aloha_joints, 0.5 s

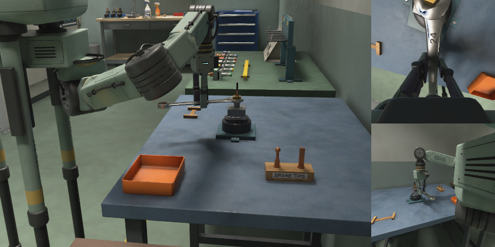R joints 53 105 -63 124 118 -102 65, 560 82 977, 0 0 -100, 23 -97 0, 23. Torso joints 604. Base. Camera 564 -1074 1292, -5 95 -32, 100 4 -2
[0.919, 1.837, -1.108, 2.171, 2.065, -1.777, 1.132, 0.19, 0.604, 0.000, 0.000, 0.000]

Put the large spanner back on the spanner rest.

[0.983, 1.826, -1.054, 2.254, 2.109, -1.782, 1.180, 0.00, 0.604, 0.000, 0.000, 0.000]
